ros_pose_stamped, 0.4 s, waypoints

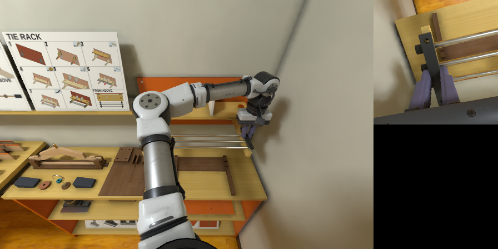R 700 -250 314, 0 0 -100, 0 100 0, 15. Base. Head 0 39. Camera 256 0 732, 78 0 -63, 0 -100 0
pose: {position: {x: 0.7002, y: -0.2495, z: 0.3139}, orientation: {x: 0.001, y: 1.000, z: -0.001, w: 0.000}}
gripper: {position: 0.0150}
base: {forward: 0.0000, left: 0.0000, turn_left: 0.000}
head: {pan: 0.000, tilt: 0.682}

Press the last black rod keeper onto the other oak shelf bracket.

pose: {position: {x: 0.7002, y: -0.2495, z: 0.2979}, orientation: {x: 0.000, y: 1.000, z: -0.003, w: -0.002}}
gripper: {position: 0.0000}
base: {forward: -0.0006, left: 0.0004, turn_left: 0.000}
head: {pan: -0.006, tilt: 0.682}
